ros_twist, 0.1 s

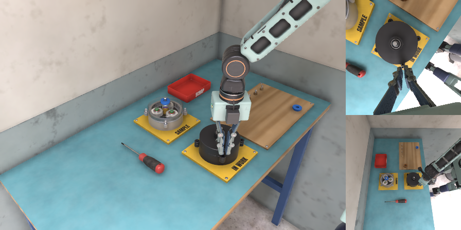R 437 145 964, 0 0 -100, -70 -71 0, 8. Base. Camera 83 720 1583, 56 -57 -60, -72 -70 -1

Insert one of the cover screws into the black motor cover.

twist: {linear: {x: 0.000, y: 0.000, z: -0.024}, angular: {x: 0.00, y: 0.00, z: 0.00}}
gripper: {position: 0.000}
cmd_vel: {linear: {x: 0.000, y: 0.000}, angular: {z: 0.00}}
